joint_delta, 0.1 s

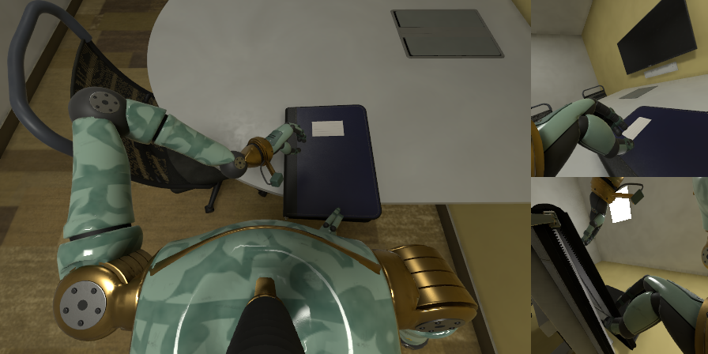R joints -28 27 118 103 62 -107 99, 211 -190 42, 76 -57 -31, 34 -6 94, 8, tips 14 23 104, 13 51 105, 6 37 61. L joints 105 15 50 121 -11 50 -25, 375 -90 121, 12 -63 -77, -85 34 -41, 15, tips 13 -26 105, 18 -53 106, 4 -53 105. Torso joints 614. Camera 109 -1 578, 36 0 -93, 0 -100 0

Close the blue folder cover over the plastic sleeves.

R501501500503501502498498t499501500i500496500m500500502 L471494493481477504504500t500500500i500500500m500500500
